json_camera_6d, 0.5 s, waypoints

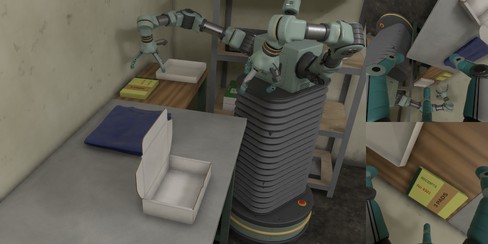R -170 -306 1867, 6 72 69, -27 68 -68, 142, tips 0 -102 133, 87 50 134, -87 50 134. L 245 -136 1223, -21 60 77, -70 45 -55, 104, tips 0 60 147, 52 -30 147, -52 -30 147. Base. Camera 1657, 1 -87 -50
{"right": {"position": [-0.170, -0.306, 1.867], "rotation": [0.962, 0.142, -0.236, -0.267, 0.679, -0.683], "gripper": 0.142, "thumb": [0.000, -0.102, 0.133], "index": [0.087, 0.050, 0.134], "middle": [-0.087, 0.050, 0.134]}, "left": {"position": [0.245, -0.136, 1.223], "rotation": [0.677, 0.661, -0.323, -0.704, 0.454, -0.546], "gripper": 0.104, "thumb": [0.000, 0.060, 0.147], "index": [0.052, -0.030, 0.147], "middle": [-0.052, -0.030, 0.147]}, "base": [0.000, 0.000, 0.000]}

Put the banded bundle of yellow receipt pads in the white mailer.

{"right": {"position": [-0.169, -0.306, 1.866], "rotation": [0.962, 0.143, -0.234, -0.268, 0.680, -0.683], "gripper": 0.142, "thumb": [0.000, -0.102, 0.133], "index": [0.088, 0.051, 0.133], "middle": [-0.088, 0.051, 0.133]}, "left": {"position": [0.247, -0.135, 1.222], "rotation": [0.677, 0.662, -0.321, -0.704, 0.454, -0.546], "gripper": 0.104, "thumb": [0.000, 0.060, 0.147], "index": [0.052, -0.030, 0.147], "middle": [-0.052, -0.030, 0.147]}, "base": [0.002, -0.010, 0.014]}
